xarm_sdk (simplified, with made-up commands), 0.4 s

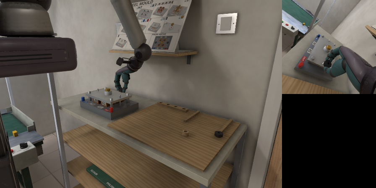R 446 211 138, -2 15 -99, -10 98 15, 23, tips 15 27 124, 24 65 125, 7 66 125, -10 43 56, -22 42 51. Base. Camera -9 -557 380, 58 76 -29, 80 -60 -1
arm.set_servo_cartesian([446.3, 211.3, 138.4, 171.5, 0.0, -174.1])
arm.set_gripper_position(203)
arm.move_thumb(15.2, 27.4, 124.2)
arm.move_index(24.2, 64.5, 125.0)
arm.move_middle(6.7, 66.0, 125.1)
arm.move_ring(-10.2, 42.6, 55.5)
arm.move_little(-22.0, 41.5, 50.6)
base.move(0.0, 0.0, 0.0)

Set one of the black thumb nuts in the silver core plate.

arm.set_servo_cartesian([445.8, 234.0, 125.3, 171.5, -0.1, -169.1])
arm.set_gripper_position(74)
arm.move_thumb(16.3, 48.1, 118.1)
arm.move_index(22.8, 56.2, 122.7)
arm.move_middle(6.1, 55.1, 121.1)
arm.move_ring(-10.6, 42.1, 56.0)
arm.move_little(-21.6, 41.5, 50.5)
base.move(-0.1, -0.2, 0.0)
